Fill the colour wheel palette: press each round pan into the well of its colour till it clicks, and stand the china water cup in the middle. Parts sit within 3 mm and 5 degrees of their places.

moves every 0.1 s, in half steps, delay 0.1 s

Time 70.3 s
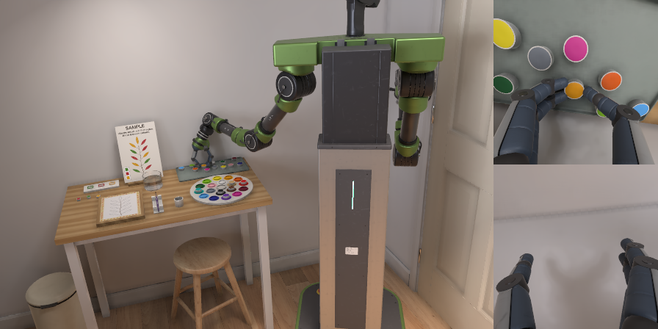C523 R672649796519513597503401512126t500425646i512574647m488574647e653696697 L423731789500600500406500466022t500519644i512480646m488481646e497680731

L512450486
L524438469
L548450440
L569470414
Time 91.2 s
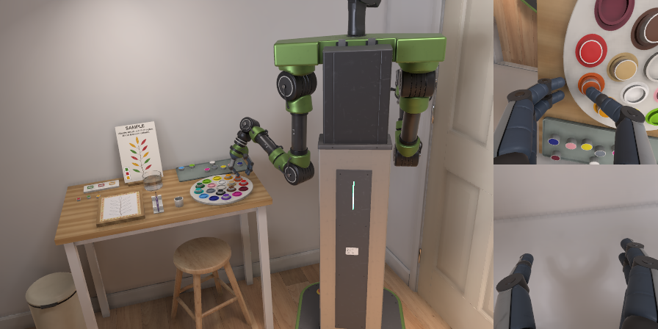C523 R673649796519512597503401512126t500425646i512574647m488574647e653696697 L475727743505600503406506465030t500523643i512476646m488476647e538702685

Lt500504503
Lt500504504
Lt500505504
Lt500506505
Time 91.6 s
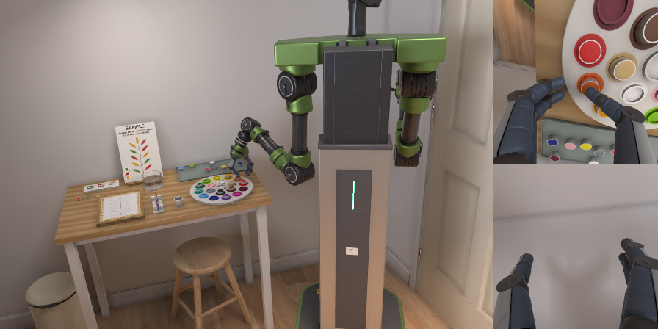C523 R673649796519512597503401512126t500425646i512574647m488574647e653696697 L475727743504600503406505465030t500523643i512476646m488476647e538702685

L506522500t500515504i500492500m500492499
L506500500t500517504
L497482505500504492500t500518504m500494500
L478472513501506494500t500517503
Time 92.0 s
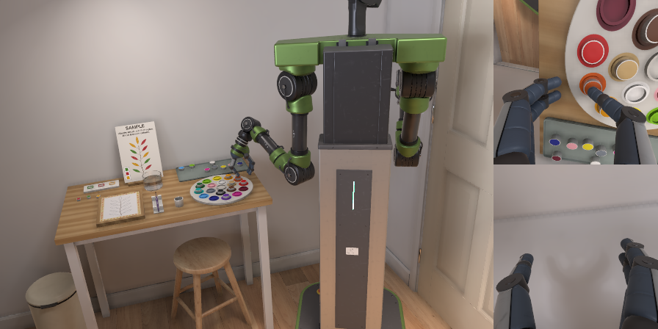C523 R673649796519513597503401512126t500425646i512574647m488574647e653696697 L476725744506600502406507467051t500536647i512468646m488469646e538702686

L454472527500514498500t500513501
L433478543500526500500t500498499
L417490557500536502500t500492498
L407496567501544504500t500491498
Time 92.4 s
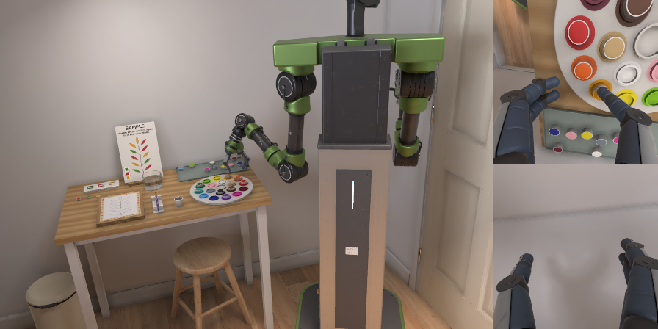C523 R672648796519512597503401512126t500425646i512574647m488574647e653696698 L466722750507600501403507478053t500538647i512468646m488468647e530702694

L399498571500546506500
L397498573502546509500
L395498572502546509500
L395498570502546507500
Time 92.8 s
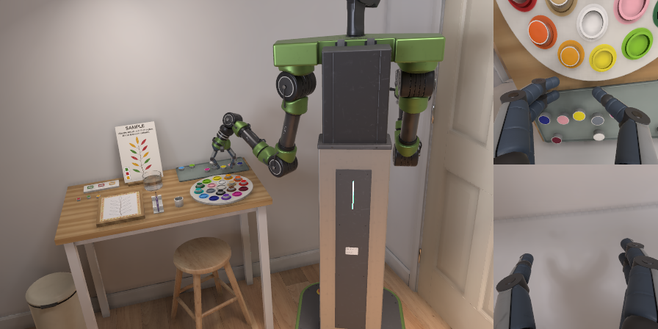C523 R672649796519513597503401512126t500425646i512574647m488574647e653696697 L449722762504600499400504504048t500533645i512468646m488468647e520698704

L400500568502546507500
L410504564502542507500
L427514552502534507500
L447526536503524505500
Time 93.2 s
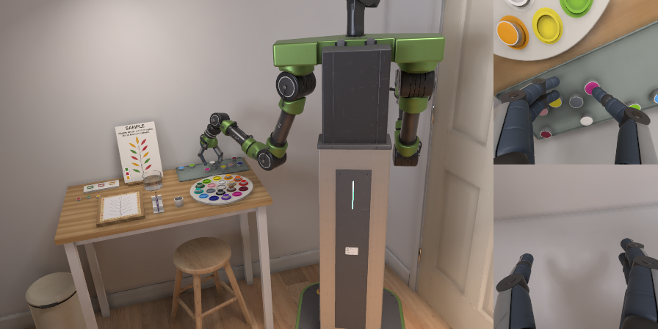C523 R672649796519513597503401512126t500425646i512574647m488574647e653696697 L433723773501600499404501529048t500533645i512468646m488468647e509694712

L470530521
L487528509
L498518501
hold
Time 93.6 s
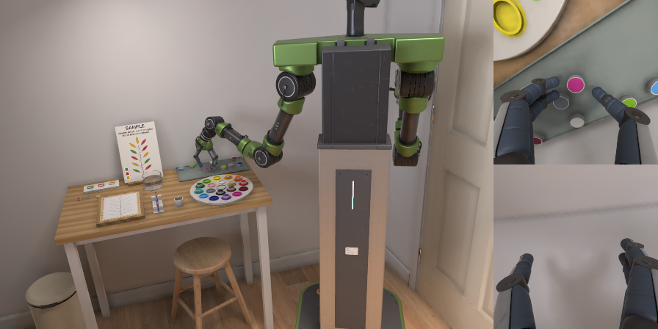C523 R672649796519513597503401512126t500425646i512574647m488574647e653696697 L429728776500600500406500534048t500533645i512468646m488468647e507692713

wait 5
L503496497
hold
hold
hold
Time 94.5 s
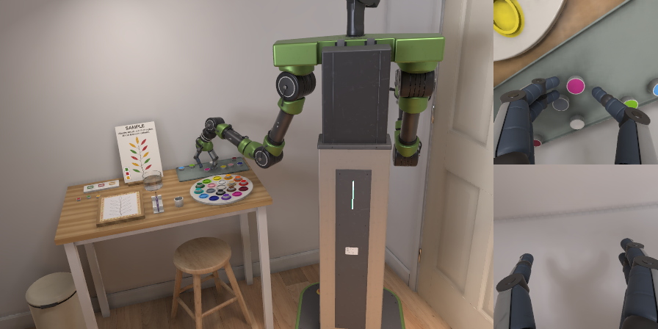C523 R672649796519513597503401512126t500425646i512574647m488574647e653696697 L429728776500600500406500534048t500533645i512468646m488468647e508693713

L500512498t500496500i500504500m500504500
L499524498t500488500i500512500m500512500
L499524498t500488500m500512500
L499514498t500489500i500511500m500511500
